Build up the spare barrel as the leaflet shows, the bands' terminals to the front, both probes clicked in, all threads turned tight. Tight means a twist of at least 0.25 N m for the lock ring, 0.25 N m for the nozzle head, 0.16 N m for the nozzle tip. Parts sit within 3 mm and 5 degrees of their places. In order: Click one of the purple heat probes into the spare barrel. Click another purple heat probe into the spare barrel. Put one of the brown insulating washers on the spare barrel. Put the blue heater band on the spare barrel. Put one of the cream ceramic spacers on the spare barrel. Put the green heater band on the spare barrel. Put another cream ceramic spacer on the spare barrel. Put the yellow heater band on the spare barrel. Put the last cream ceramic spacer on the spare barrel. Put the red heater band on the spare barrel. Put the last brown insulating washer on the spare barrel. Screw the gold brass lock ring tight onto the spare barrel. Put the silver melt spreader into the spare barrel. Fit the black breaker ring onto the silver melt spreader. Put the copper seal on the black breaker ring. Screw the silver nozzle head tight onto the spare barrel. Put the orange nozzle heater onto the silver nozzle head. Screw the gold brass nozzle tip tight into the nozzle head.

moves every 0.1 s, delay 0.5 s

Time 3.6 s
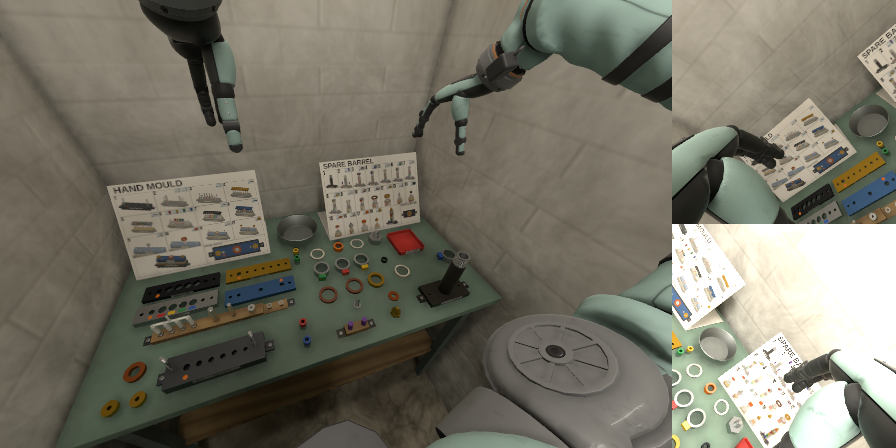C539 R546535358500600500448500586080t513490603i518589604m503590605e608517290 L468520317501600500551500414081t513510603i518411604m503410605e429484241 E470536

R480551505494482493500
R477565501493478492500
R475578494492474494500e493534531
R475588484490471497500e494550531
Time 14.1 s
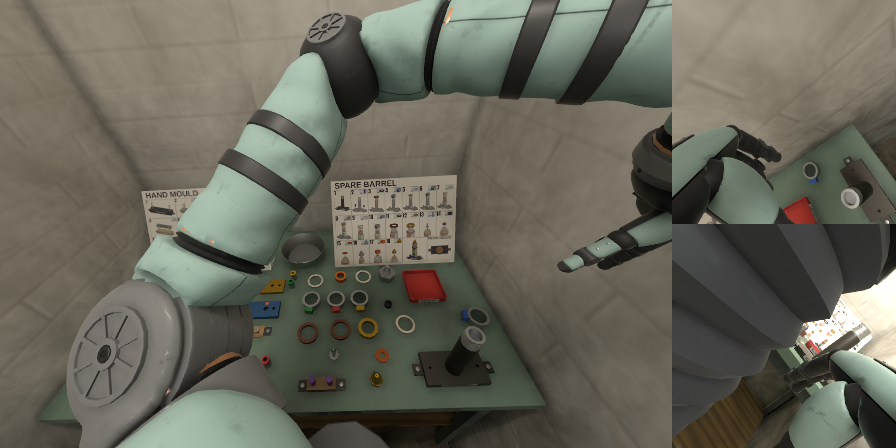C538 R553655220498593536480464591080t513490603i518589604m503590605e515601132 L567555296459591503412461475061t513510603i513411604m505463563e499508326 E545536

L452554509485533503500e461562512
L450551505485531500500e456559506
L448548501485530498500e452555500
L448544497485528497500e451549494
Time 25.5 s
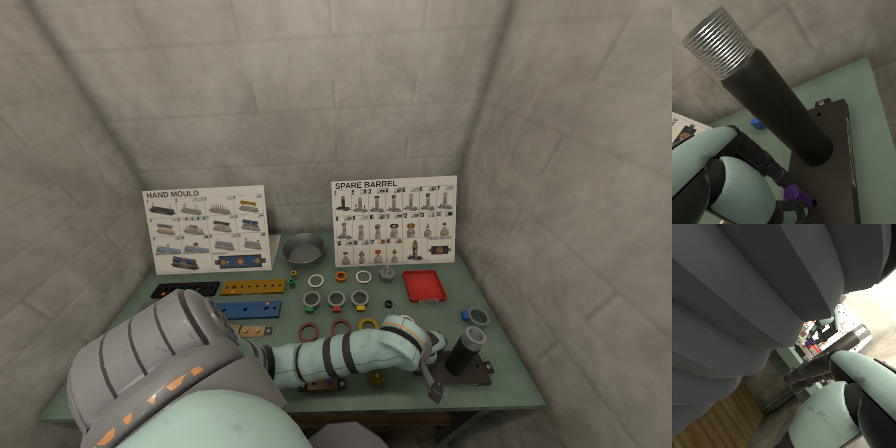C538 R553655221498593537480464591080t513490603i518589604m503590605e516601133 L547646305510599491421502438003t512473604i513452605m506463553e454627294 E545536

hold
hold
L500501501
L500504501501500499500
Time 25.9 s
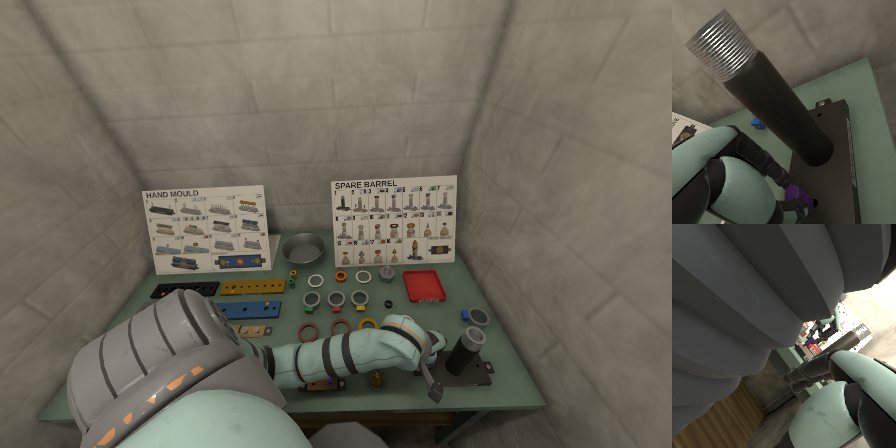C538 R553655221498593536480464591080t513490603i518589604m503590605e516601133 L546645305509599491421502438003t513473604i513452605m506463553e454627294 E545536

L500505500
L500505500
L500503500
L500503500
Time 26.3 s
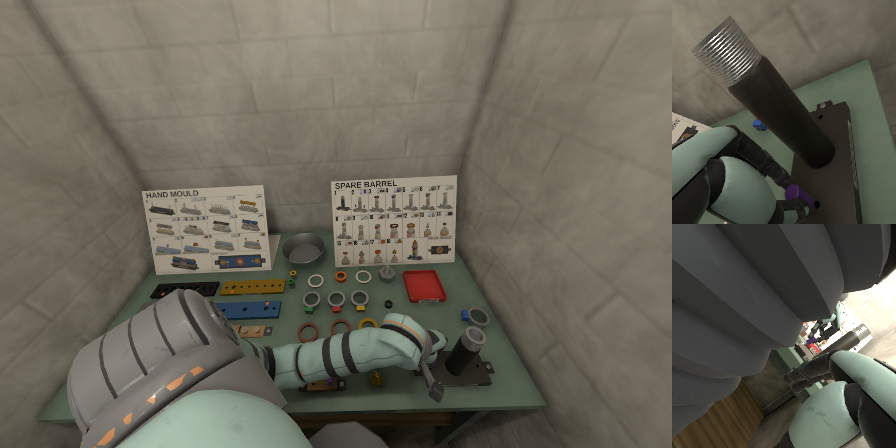C538 R553655221498593536480464591080t513490603i518589604m503590605e516601133 L546645305509599491421501438003t513473604i513452605m506462552e454627293 E545536

hold
hold
L500497500
L500493500
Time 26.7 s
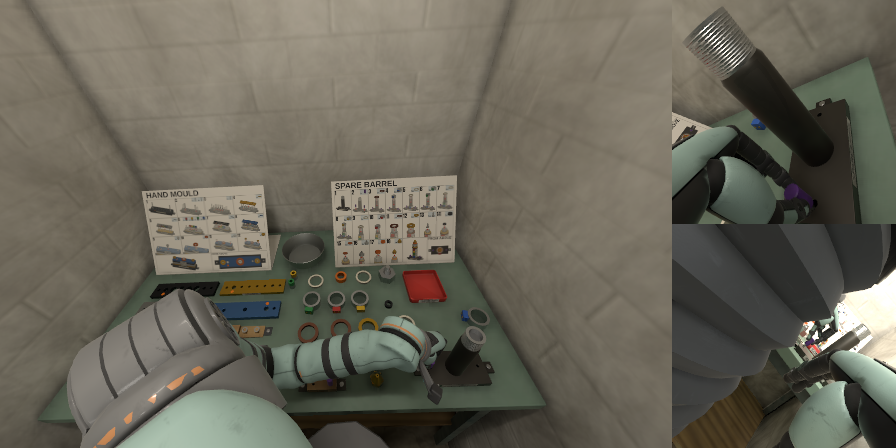C538 R553655221498593537480464591080t513490603i518589604m503590605e516601133 L547646305510599492421503438003t514472604i513452605m506462552e453627294 E545536

L500494501
hold
Lt501487496
hold
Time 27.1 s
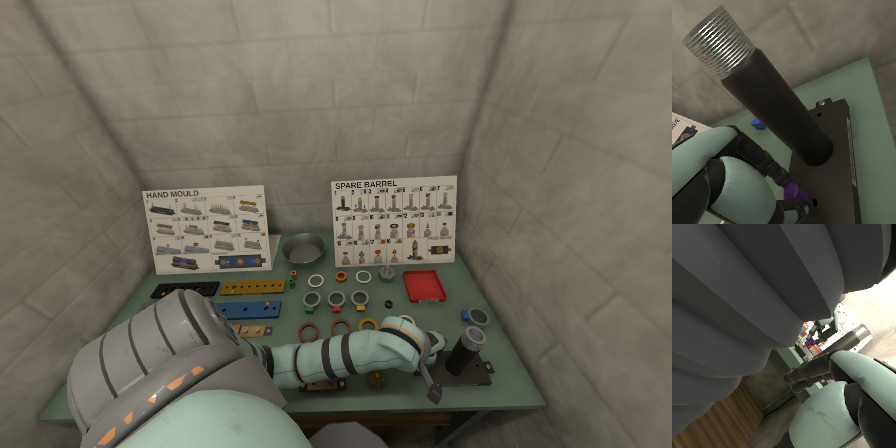C538 R553655221498593537480464591080t513490603i518589604m503590605e516601133 L547646305510599492421503438003t514472604i513451605m506462552e453627294 E545536

hold
L500500500501500498500
L500502500503500497500
L499504500
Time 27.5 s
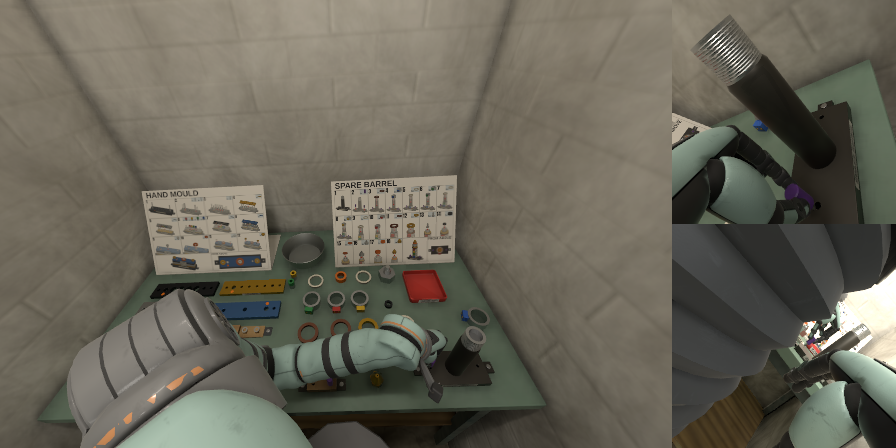C538 R553655221498593536480464591080t513490603i518589604m503590605e516601133 L546645305510599492421503438003t514472604i513451605m506462552e453627293 E545536

L499505500
L500503500
L500502500500500500500
hold
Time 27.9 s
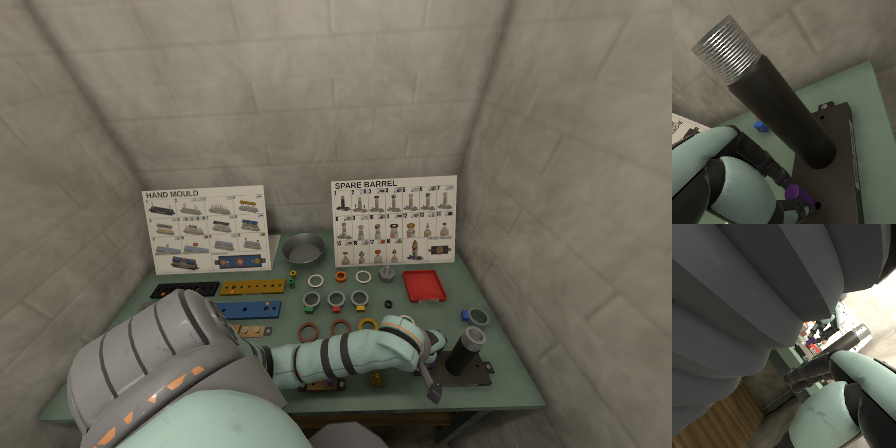C538 R553655221498593536480464591080t513490603i518589604m503590605e516601133 L546645305512599493421505438003t513473604i513451605m506462552e453627293 E545536

hold
L500497501
L500493501
L500493500
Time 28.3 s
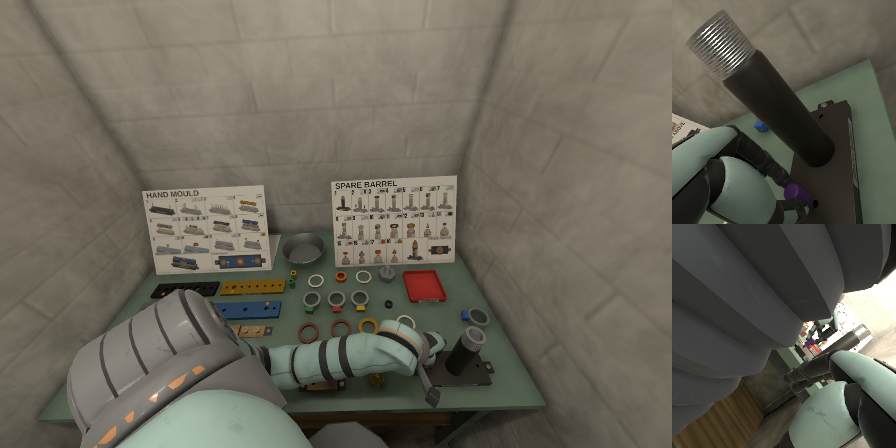C538 R553655221498593537480464591080t513490603i518589604m503590605e516601133 L547646305513599494421507438003t514472604i513451605m506462552e452627294 E545536

hold
hold
hold
L500501500498500501500
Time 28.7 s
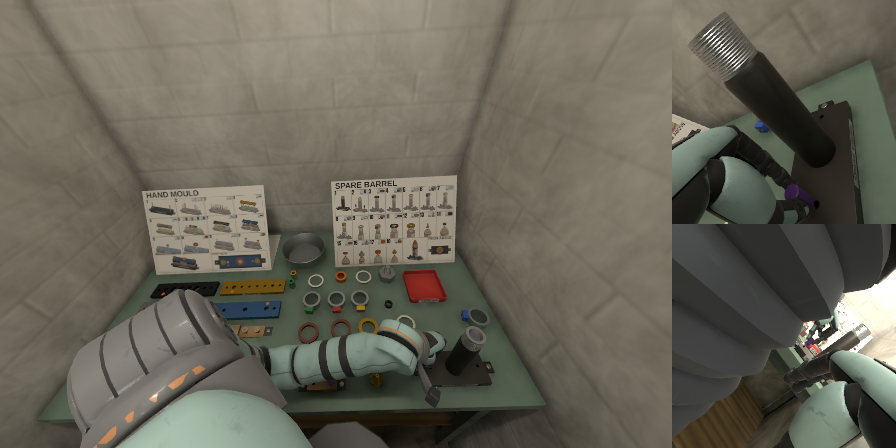C538 R553655221498593537480464591080t513490603i518589604m503590605e516601133 L546646305513599494421507438003t514472604i513451605m506462552e452627293 E545536

L500504499497500502500
L499505499
L499505499t500487496i503514495
L500503500
hold
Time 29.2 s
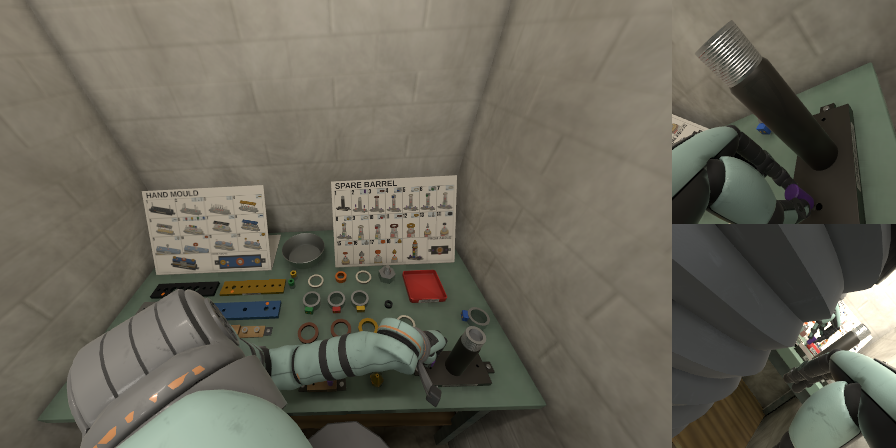C538 R553655221498593536480464591080t513490603i518589604m503590605e516601133 L546644305513599494421507438003t514472604i513451605m506462552e452627293 E545536

hold
L500497500
L499493500
L500494501
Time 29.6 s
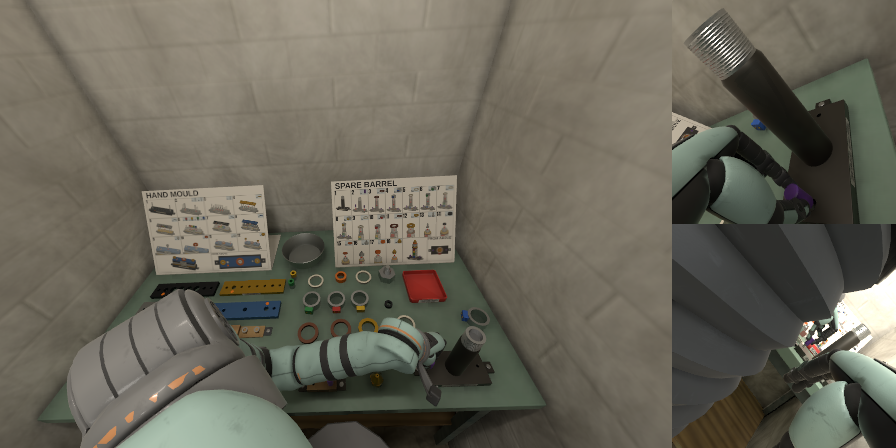C538 R553655221498593536480464591080t513490603i518589604m503590605e516601133 L546646305511599492421504438003t513472604i513451605m506462552e452627293 E545536

hold
L499498500t503487496
hold
hold
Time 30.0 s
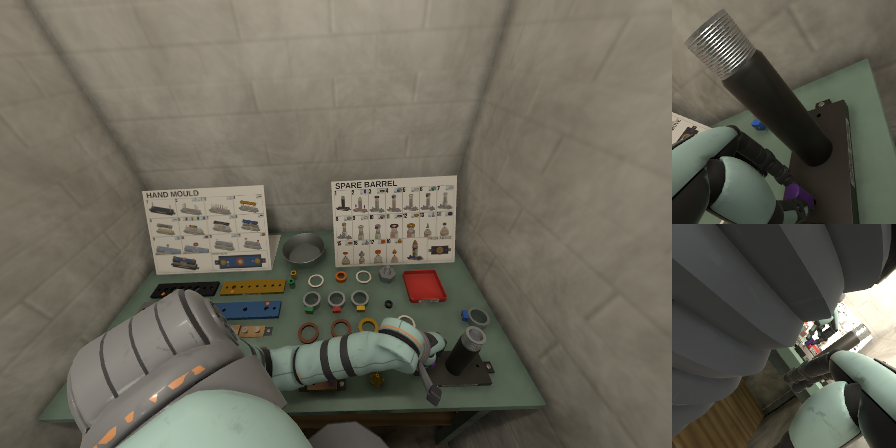C538 R553655221498593537480464591080t513490603i518589604m503590605e516601133 L546646305511599492421504438003t512472604i516452606m506462552e453627293 E545536

L500501501t504487496
L500503502501500500500
L500505502e497499505
L500505500
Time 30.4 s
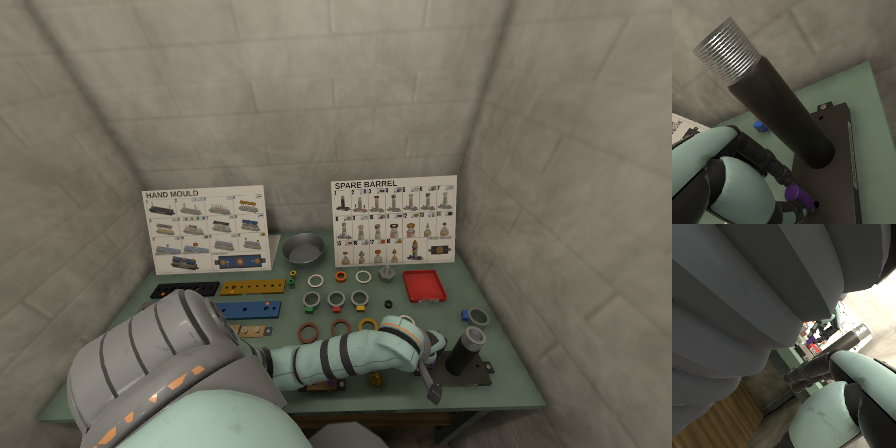C538 R553655221498593536480464591080t513490603i518589604m503590605e516601133 L546645305511599492421504438003t511472604i516452606m506462552e453627293 E545536

L500503500
Lt504487496
hold
hold
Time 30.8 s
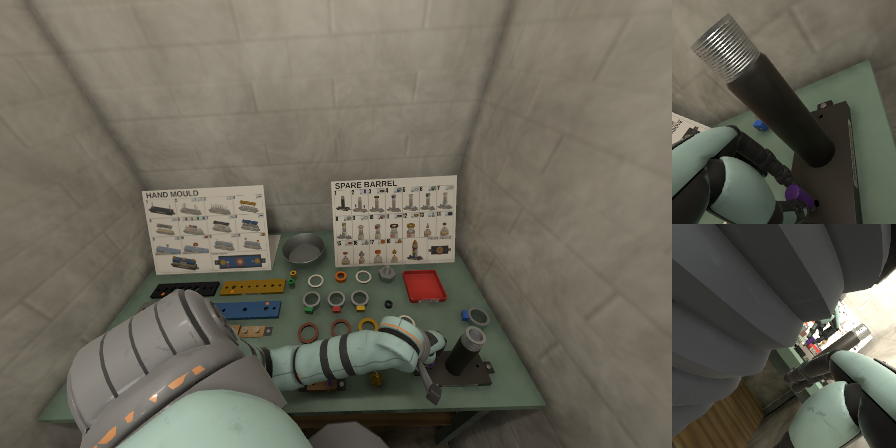C538 R553655221498593536480464591080t513490603i518589604m503590605e516601133 L546646305511599492421504438003t512472604i516452606m506462552e452627293 E545536

L500497501
L500493500
L500493500
Lt504486496
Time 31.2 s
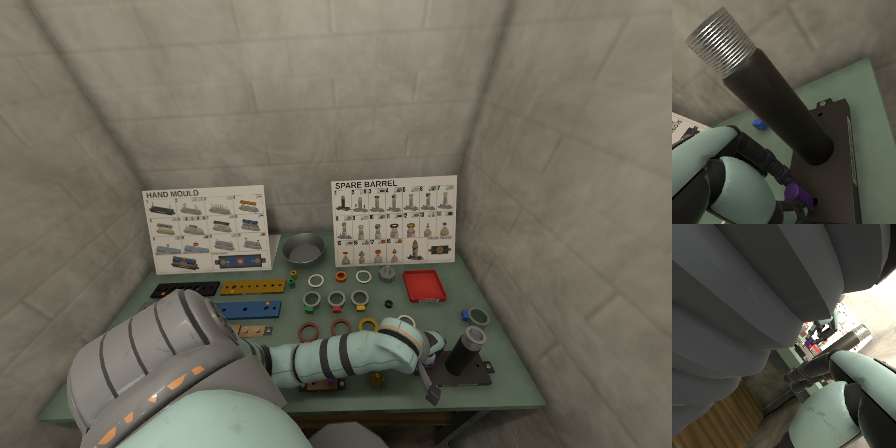C538 R553655221498593537480464591080t513490603i518589604m503590605e516601133 L546646305511599493421505438003t512472604i516452606m506462552e452626294 E545536

hold
hold
L501501500501500500500
L502504500503500500500
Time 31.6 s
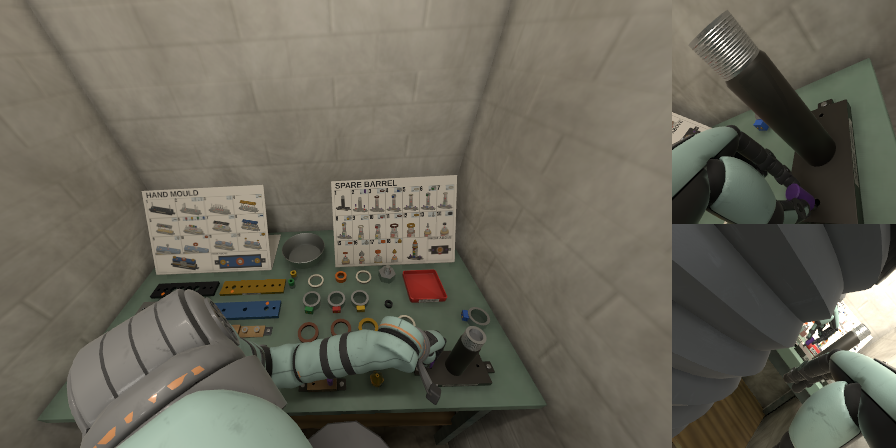C538 R553655220498593536480464591080t513490603i518589604m503590605e516601132 L546645305511599493421504438003t513473604i516452606m506462552e452627294 E545536

L501505499
L500505500
hold
hold
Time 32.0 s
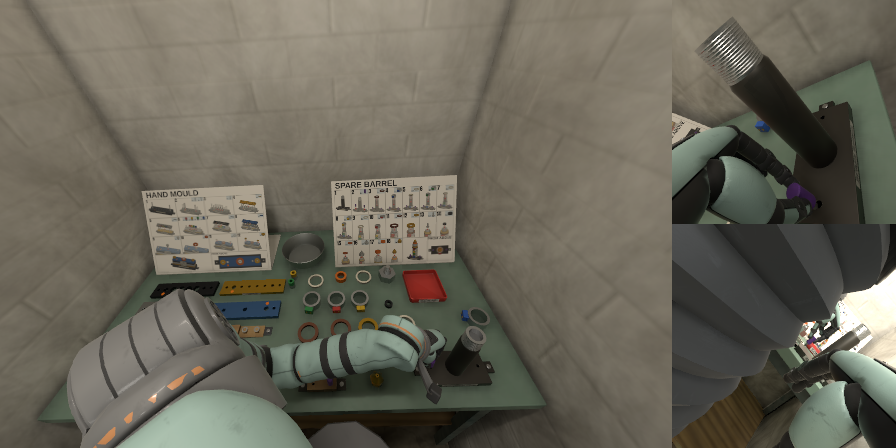C538 R553655221498593536480464591080t513490603i518589604m503590605e516601133 L546644305511599493421504438003t515473605i516452606m506462552e453627294 E545536

L500503501
hold
L500502500
L499497500
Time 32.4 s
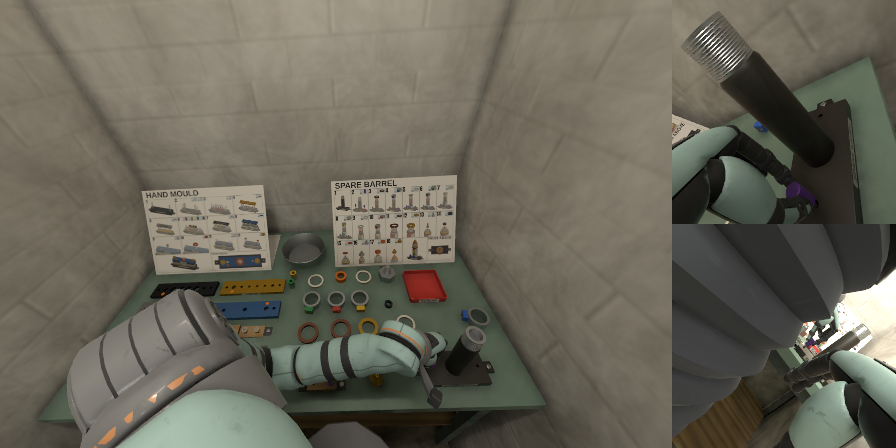C538 R553655221498593537480464591080t513490603i518589604m503590605e516601133 L547646305511599495421506438003t516472604i516452606m506462552e452627294 E545536

L499493501
L500494501
hold
hold
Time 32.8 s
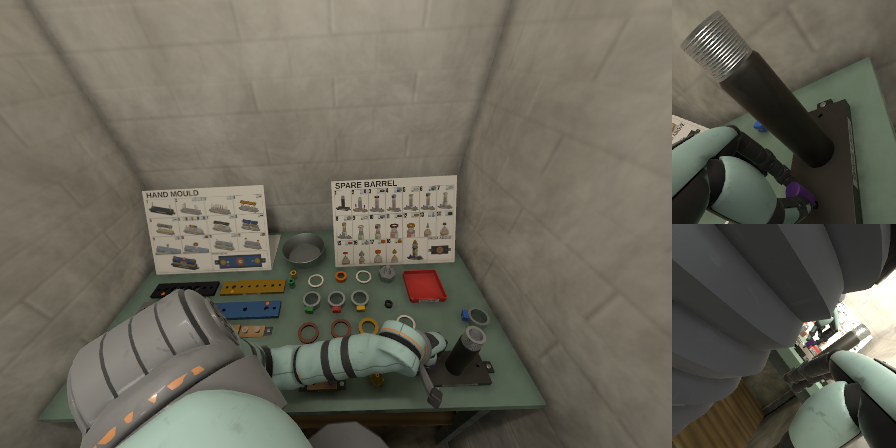C538 R553655221498593537480464591080t513490603i518589604m503590605e516601133 L547646305511599495421506439003t516472604i516452606m506462552e453627294 E545536

L499500502500500501500
L499502504
L500504503
L500505501501500500500
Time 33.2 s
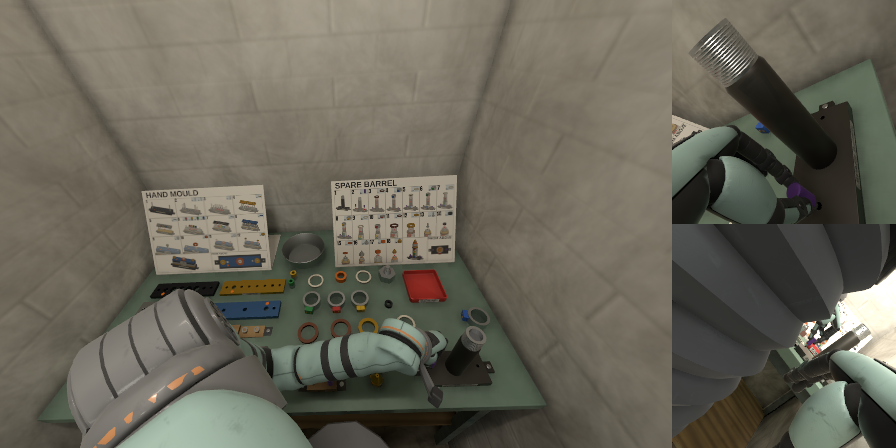C538 R553655220498593536480464591080t513490603i518589604m503590605e516601132 L546645305511599495421506438003t516473605i516452606m506462552e453627293 E545536

L500504500
hold
hold
hold
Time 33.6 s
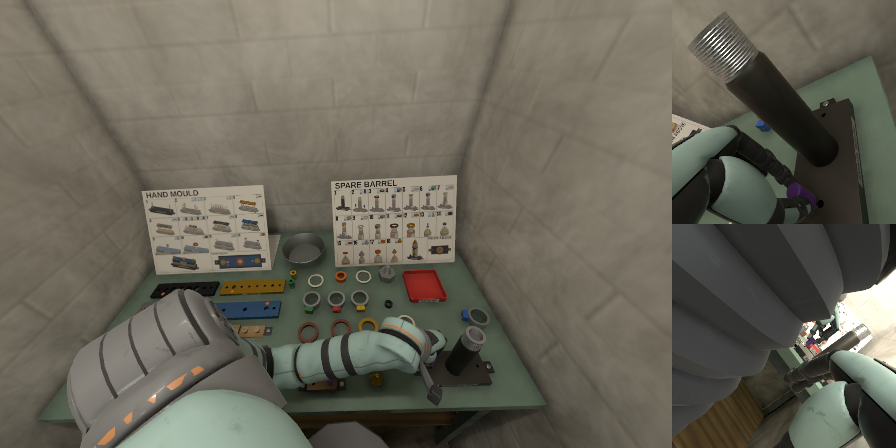C538 R553655221498593536480464591080t513490603i518589604m503590605e516601133 L546646306510599495421505438003t516473605i516452606m506462552e453627294 E545536

L500497501
L499493501
L500494500
hold
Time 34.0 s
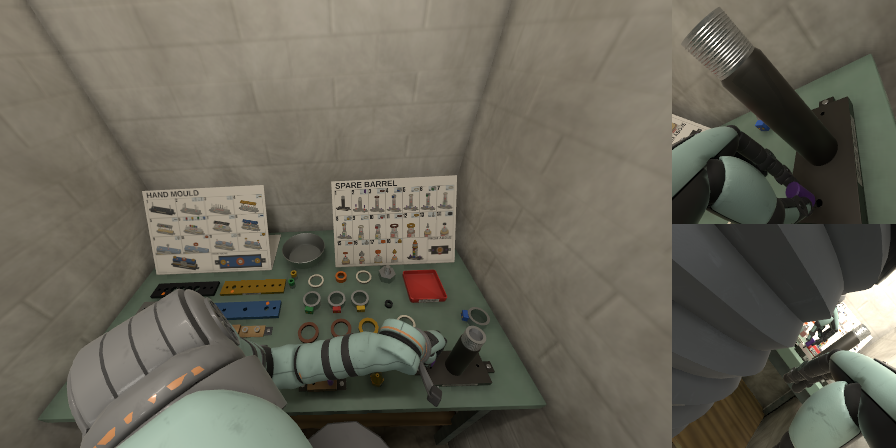C538 R553655221498593537480464591080t513490603i518589604m503590605e516601133 L547646306510599496421506439003t516472604i516452606m506462552e453627294 E545536

hold
L499498500
Lt500487495i500514494
L499501498501500500500
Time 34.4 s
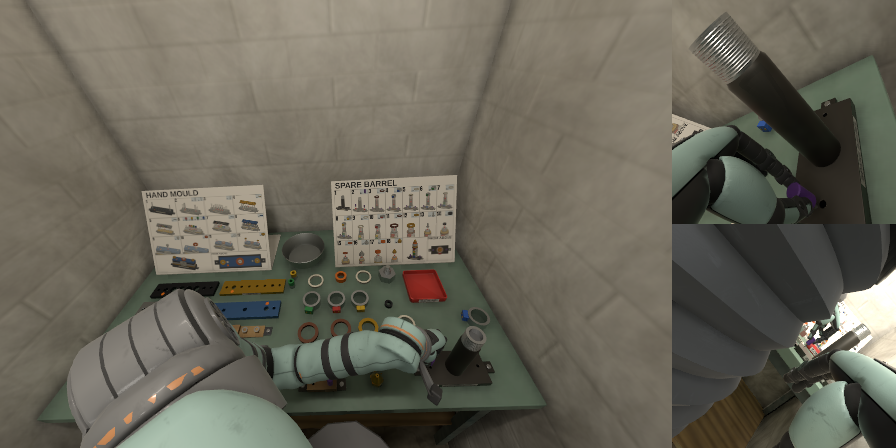C538 R553655220498593536480464591080t513490603i518589604m503590605e516601132 L546645306510599496421506439003t516472605i516452606m506462552e453627293 E545536

L498503495502500500500
L498504496
L499505499
hold
L500502500
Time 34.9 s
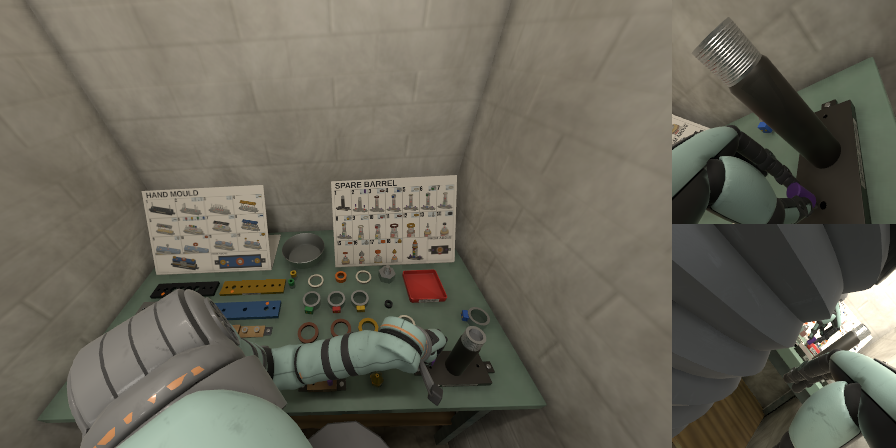C538 R553655221498593536480464591080t513490603i518589604m503590605e516601133 L546644306510599496421506439003t516473605i515452606m506462552e453627293 E545536

hold
hold
L500497501e501499503
L499492501
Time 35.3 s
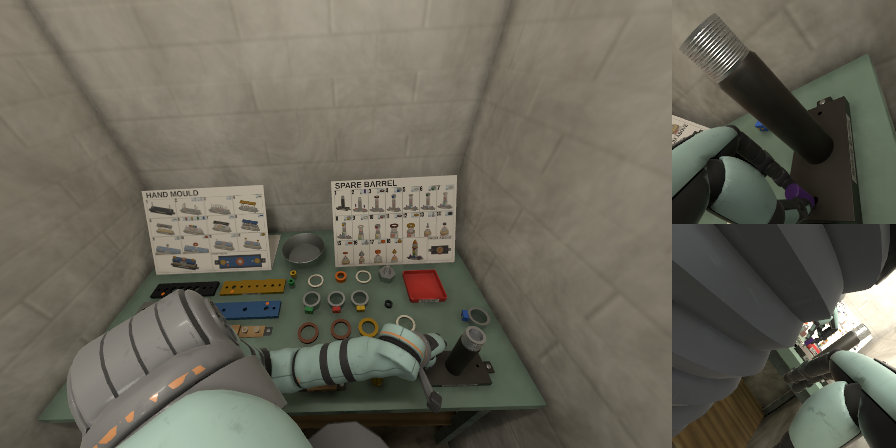C538 R553655221498593537480464591080t513490603i518589604m503590605e516601133 L546646305510599498421507439003t515473604i513452605m506462552e452627293 E545536

L500493501
hold
Lt499487496
hold
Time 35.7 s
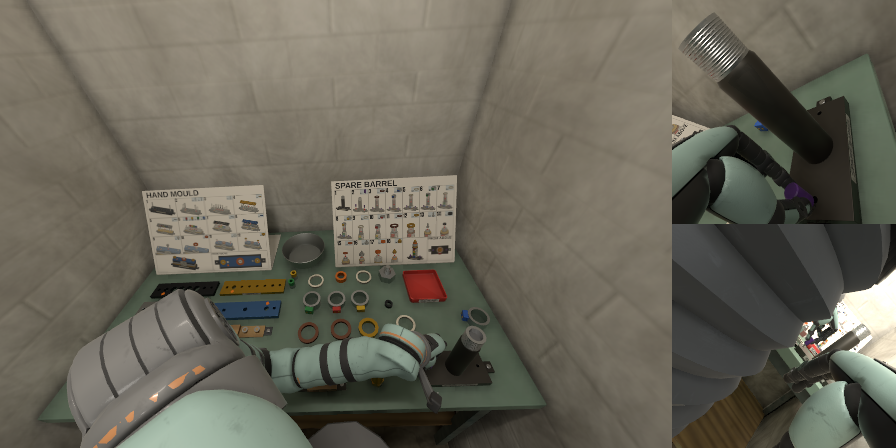C538 R553655221498593537480464591080t513490603i518589604m503590605e516601133 L546646305510599498421507439003t515473604i513452605m506462552e452627293 E545536

hold
L503500501
L505501501499500499500
L503501501498500498500
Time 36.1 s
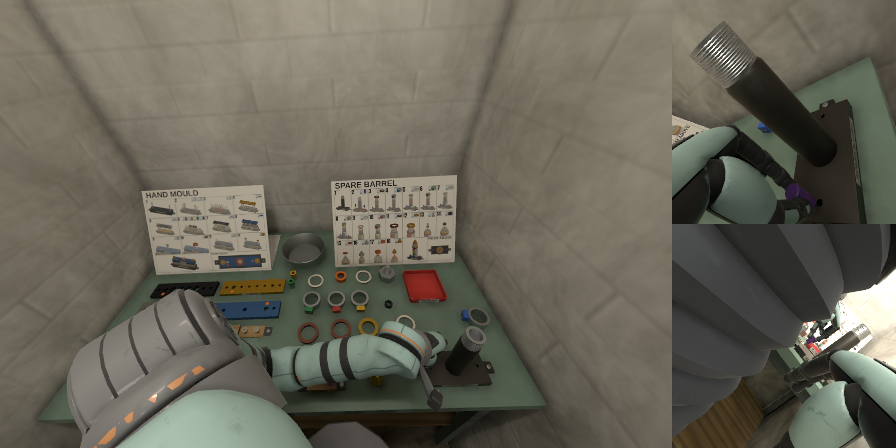C538 R553655220498593536480464591080t513490603i518589604m503590605e516601132 L546644305510599498421507439003t515473604i513452605m506462552e453627293 E545536

L501500500499500499500
L500499500
hold
hold
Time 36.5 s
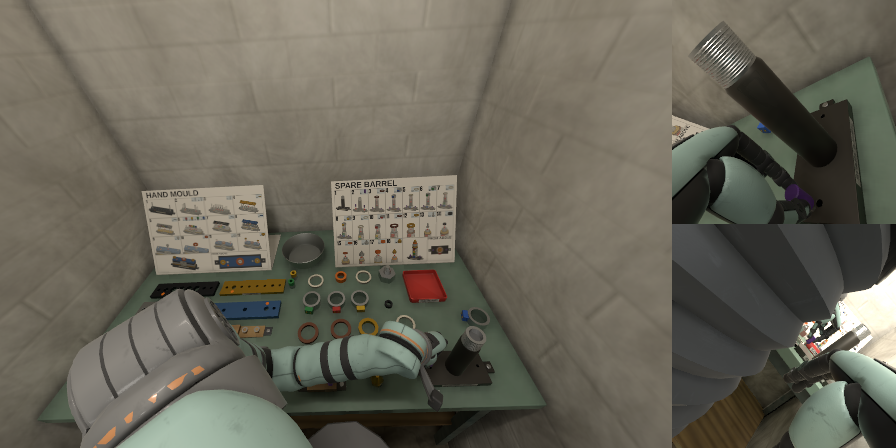C538 R553655221498593536480464591080t513490603i518589604m503590605e516601133 L546645305510599498421507439004t514473604i513452605m506462552e453627293 E545536

L500500500498500501500
L501502501496500501500
L501504501497500501500
L500505501
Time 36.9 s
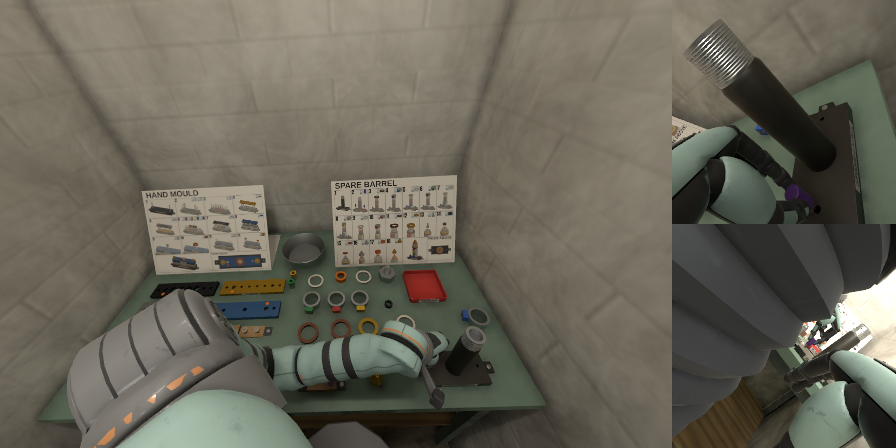C538 R553655221498593536480464591080t513490603i518589604m503590605e516601133 L547645305511599496421507439004t513473604i513452605m506462552e453627293 E545536

hold
hold
L500501500
hold
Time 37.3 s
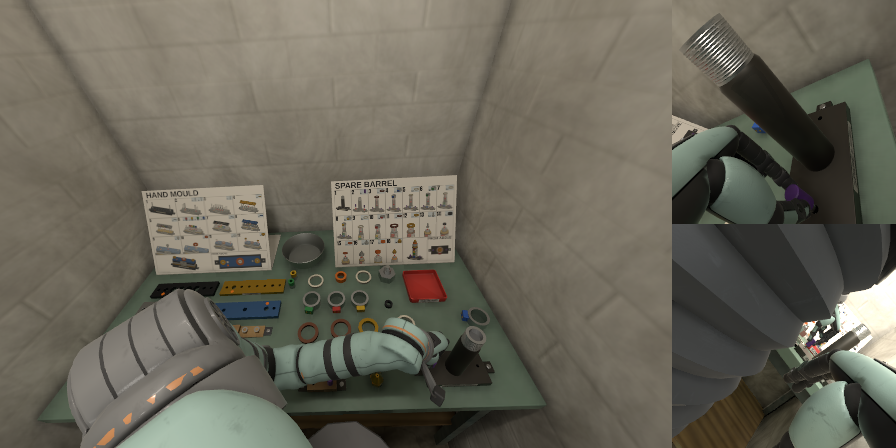C538 R553655221498593536480464591080t513490603i518589604m503590605e516601133 L548646305510599493421504438004t513473604i513452605m506462552e454627294 E545536

Lt501483495i503516494m500500501
L500504501t502476490i505523489
L500506500t502475490i505524488
L500507500i505525487
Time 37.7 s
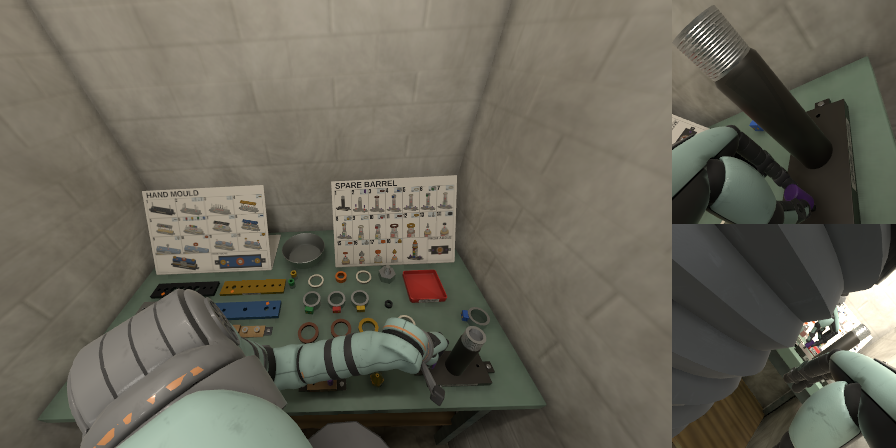C538 R553655221498593537480464591080t513490603i518589604m503590605e516601133 L548647305510599493421503438004t513473604i513452605m506462552e454627294 E545536

L500509501i505525487
L500509501
L500508501
L500506501
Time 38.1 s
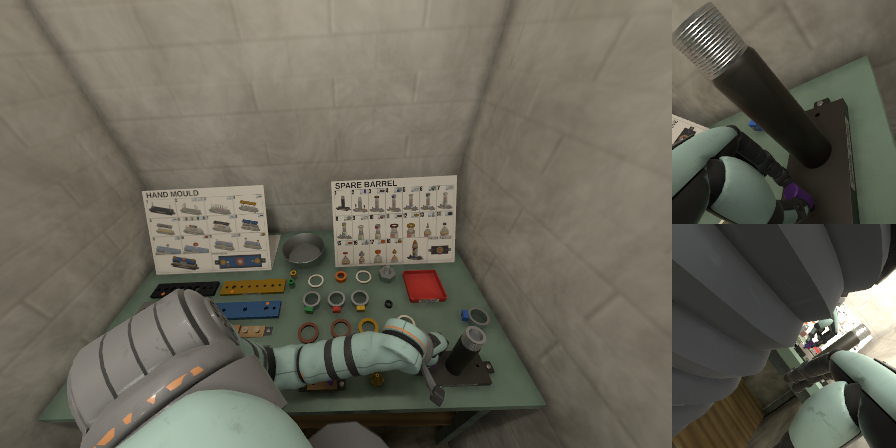C538 R553655221498593537480464591080t513490603i518589604m503590605e516601133 L548648305510599493421504438003t513472604i513452605m506462553e454627294 E545536

hold
L500503501
L500500501
L500499501
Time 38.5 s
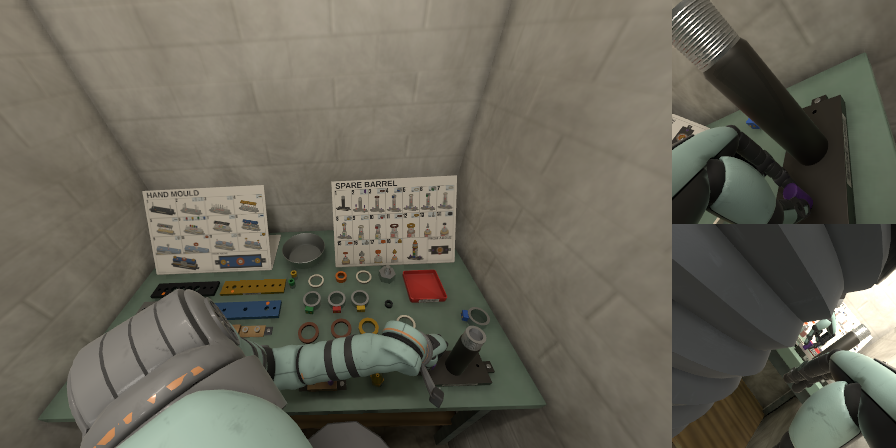C538 R553655221498593537480464591080t513490603i518589604m503590605e516601133 L548649305510599493421504438003t513472604i514452605m506462553e454627294 E545536

L500498501
hold
hold
Lt501480493i503519492
